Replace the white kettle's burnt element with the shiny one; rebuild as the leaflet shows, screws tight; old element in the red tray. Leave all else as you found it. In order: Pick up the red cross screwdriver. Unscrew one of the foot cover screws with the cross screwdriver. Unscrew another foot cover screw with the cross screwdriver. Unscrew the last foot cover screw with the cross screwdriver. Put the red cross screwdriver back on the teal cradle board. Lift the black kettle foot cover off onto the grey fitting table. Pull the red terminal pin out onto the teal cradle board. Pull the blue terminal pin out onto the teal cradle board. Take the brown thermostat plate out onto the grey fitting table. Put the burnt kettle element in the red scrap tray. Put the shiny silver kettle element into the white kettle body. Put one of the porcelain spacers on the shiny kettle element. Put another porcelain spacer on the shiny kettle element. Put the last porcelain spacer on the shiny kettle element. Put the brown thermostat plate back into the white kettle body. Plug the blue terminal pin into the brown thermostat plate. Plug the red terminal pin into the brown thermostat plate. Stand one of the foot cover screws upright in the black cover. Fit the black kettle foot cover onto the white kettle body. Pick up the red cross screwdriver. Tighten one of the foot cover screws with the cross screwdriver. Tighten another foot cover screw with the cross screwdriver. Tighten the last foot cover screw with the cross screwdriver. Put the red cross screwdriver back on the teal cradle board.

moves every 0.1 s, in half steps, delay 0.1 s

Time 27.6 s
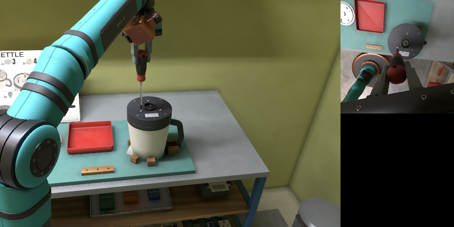C533 R487605483500600499593500538031

R500514496502484500500
R498508496502424500500
R499500494502386500500
R498498496500370500500
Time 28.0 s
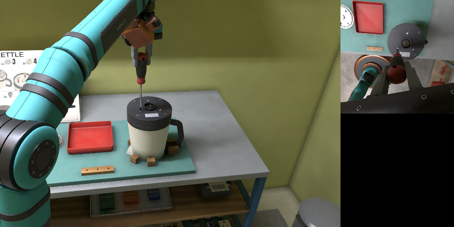C533 R487607483500600500583500555031

R498496496500366498500
R498496496500366498500
R499496494500366498500
R499496494500366500500
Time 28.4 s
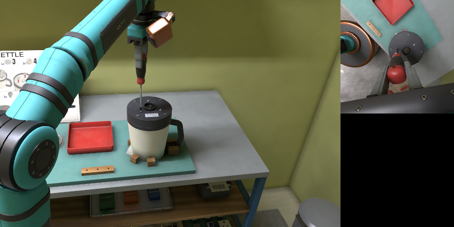C533 R487607483500600500519500598031

R501496494500364500500
R501496494502364500500
R500498496502364500500
R500498496502366500500
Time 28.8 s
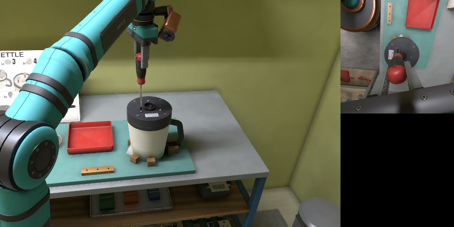C533 R487607483500600500441500581031

R500496496500364500500
R502496496500364500500
R502496496500364500500
R502496496502366500500
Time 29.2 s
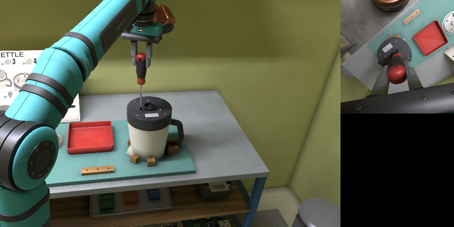C533 R488607483500600500400500503031

R500496498502366500500
R500496498500364500500
R500498498500364500500
R500498498500364500500
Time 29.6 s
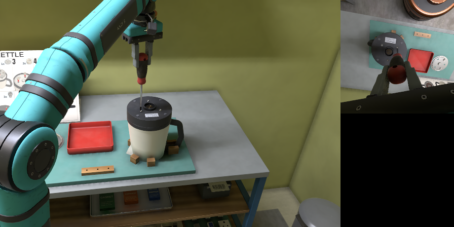C533 R488607483501600500422501437031

R500498498500364502500
R500498498498364500500
R500498500498364500500
R500496500500366500500
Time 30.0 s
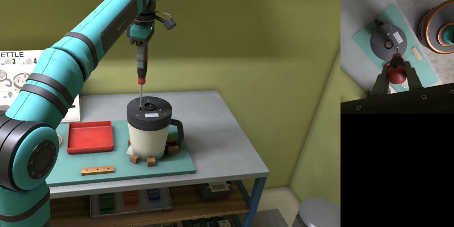C533 R488607483500600500493500400031

R500490498500394500500
R498480498500438500500
R498480496500502500500
R498486496500564500500
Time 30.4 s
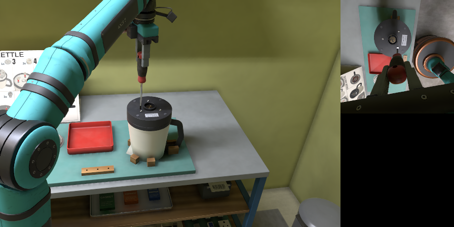C533 R488605483500600500545500411031

R501494494500608500500
R501496494500628500500
R501498494500634500500
R498496496502634500500
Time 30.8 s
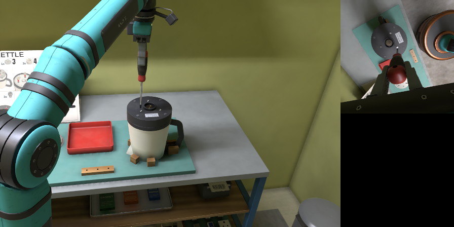C533 R488605483500600500478500403031

R498496496502634500500
R498496496502634500500
R499498494500634500500
R498498496500636500500
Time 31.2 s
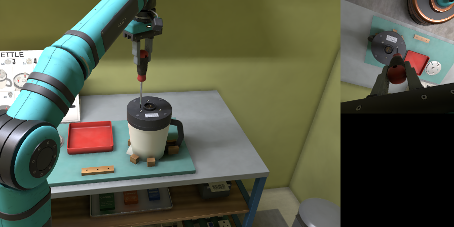C533 R488605483500600500414500449031

R496496496500636498500
R496496496500636498500
R496496496500634500500
R496498498500636500500
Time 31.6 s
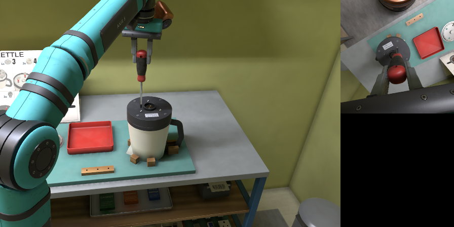C533 R487605483500600500402500518031

R498498498500636500500
R498496498500636500500
R498496498500636500500
R498496498500636500500
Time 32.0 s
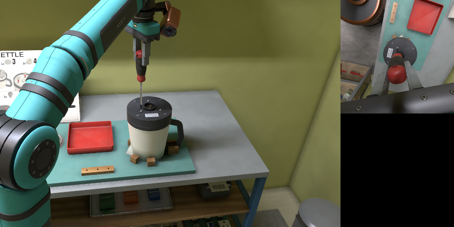C533 R487605483500600500445500584031

R498498500500636500500
R498496500500634500500
R500496500500634500500
R500496498500636500500
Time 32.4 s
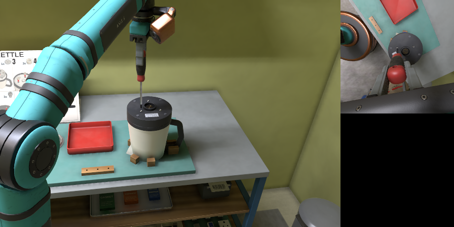C533 R487605483500600500523500597031

R500502498500636500500
R500510498500636502500
R500514498500614502500
R500510498500572502500
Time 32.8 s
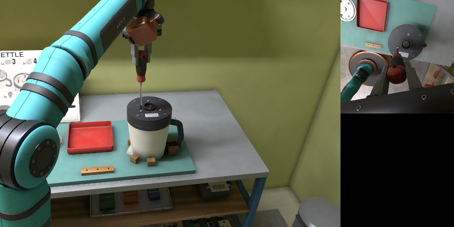C533 R487606483500600500587500550031

R500502498500532500500
hold
hold
hold
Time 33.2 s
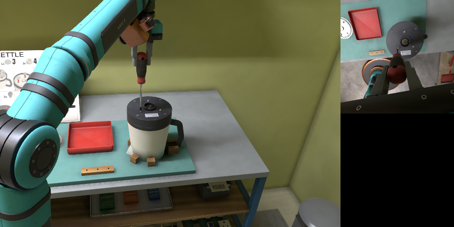C533 R487607484500600500595500530031

R498498496502456500500
R498498496500410500500
R499498494500378500500
R499496494500368500500
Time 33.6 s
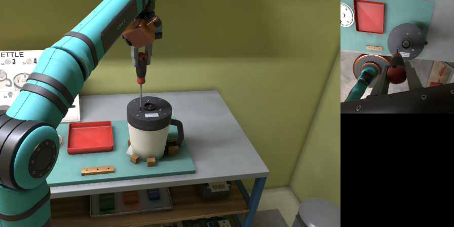C533 R487607483500600500582500558031

R499496494500366500500
R499496494502366498500
R498496496502366498500
R498496496500366498500
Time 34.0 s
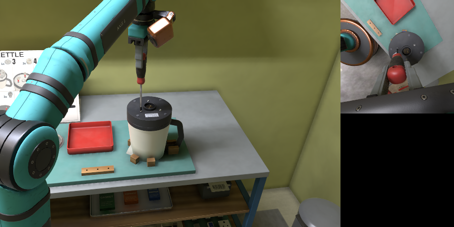C533 R487607483500600500505500600031

R500496496500364500500
R501498494500364500500
R501498494500364500500
R501496494502364500500
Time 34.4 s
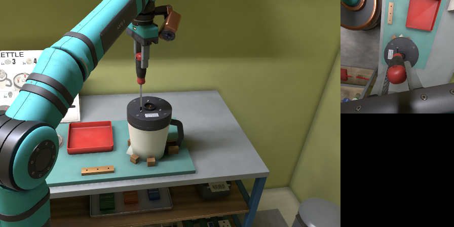C533 R487607483500600500431500572031

R500496496502364500500
R502496496502364500500
R502496496500366500500
R502496498500366500500
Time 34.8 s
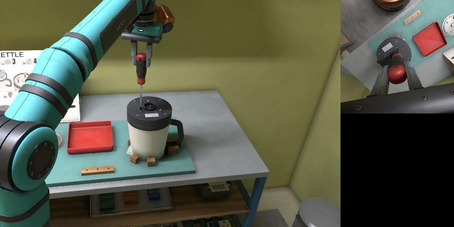C533 R487607483500600500400500509031

R502496498500364500500
R500498498500364500500
R500498498500364500500
R500498498500364500500
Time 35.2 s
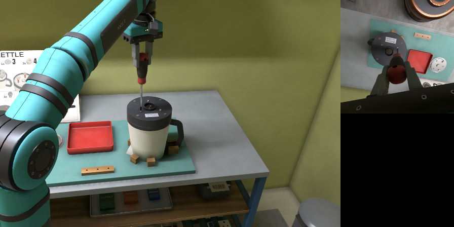C533 R488607483500600500432500427031

R500496498500364500500
R500496498500364500500
R500496498498364500500
R498496500498368500500
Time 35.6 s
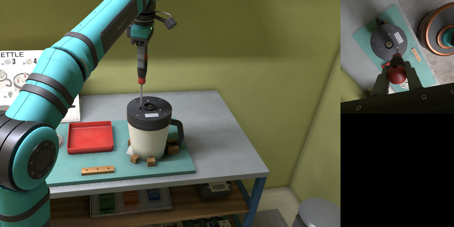C533 R488607483500600501507500400031

R498488500498402500500
R498480498
R500480496500516500500
R500488496500576500500
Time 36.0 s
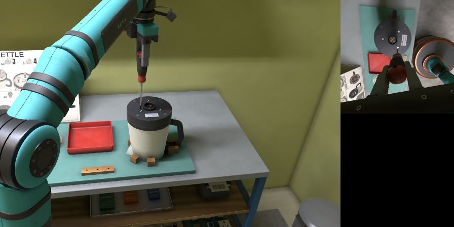C533 R488605483500600500547500412031

R500494496500614500500
R501498494502630500500
R499498494502634500500
R499496494502634500500
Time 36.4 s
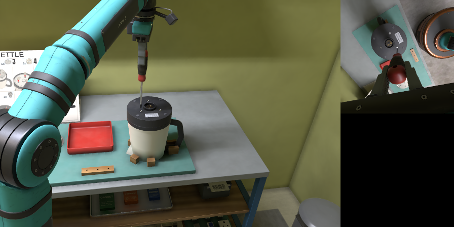C533 R488605483500600500484500401031

R498496496500634500500
R498496496500634500500
R498498496500636498500
R497498494502636498500
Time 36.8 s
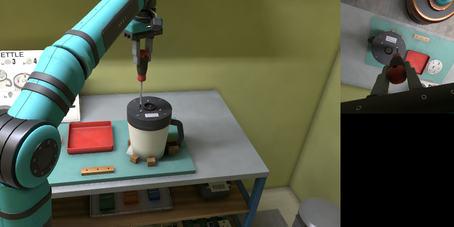C533 R488605483500600500412500452031

R496496496502636498500
R496496496502634500500
R498496498500634500500
R498498498500636500500
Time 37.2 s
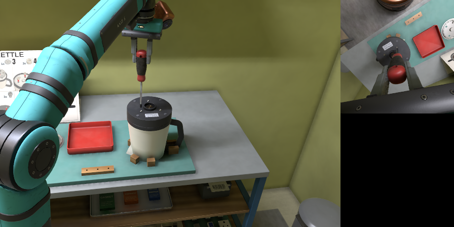C533 R487605483500600501402500521031

R498496498500636500500
R496496498500636500500
R496496498500636500500
R498498498500636500500
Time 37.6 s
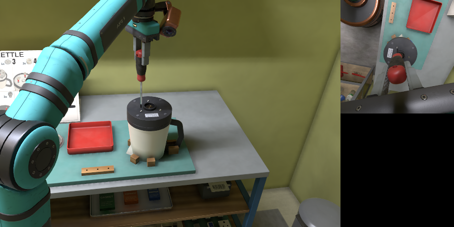C533 R487605483500600501449500586031

R498498498500636500500
R500496498500634500500
R500496500500634502500
R500496500500636502500
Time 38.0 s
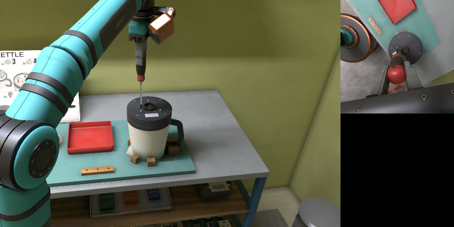C533 R487605483501600500527499596031

R500498500500636502500
R500498498500636500500
R500502498500608500500
R500512496500562500500
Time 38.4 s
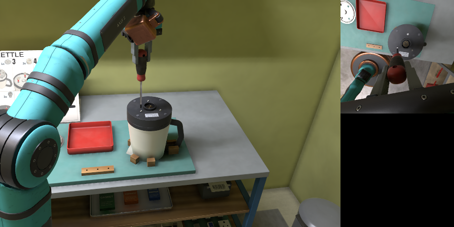C533 R487605484500600500589500547031

R500514496500496502500
R498508496500434500500
R498500496500392500500
R498498496500372500500
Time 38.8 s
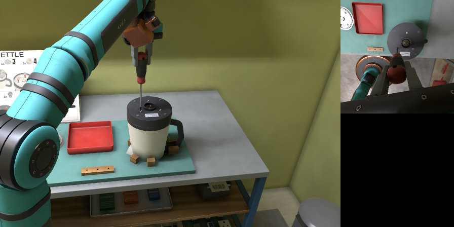C533 R487607483500600500585500552031

R498498496500368500500
R498498496500366500500
R499496494502366498500
R499496494502366498500
